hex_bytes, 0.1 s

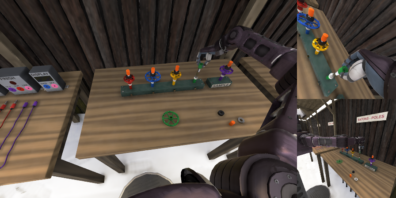R 280 387 538, 0 100 0, -55 0 84, 15, tips 13 25 105, 20 52 106, 5 52 105, -8 36 47, -18 35 42. Base. Camera 557, 0 79 62, 100 0 0

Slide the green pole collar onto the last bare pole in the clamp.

7FF80381F800800800FF8800800800800800800800800800800800800800800800800800800
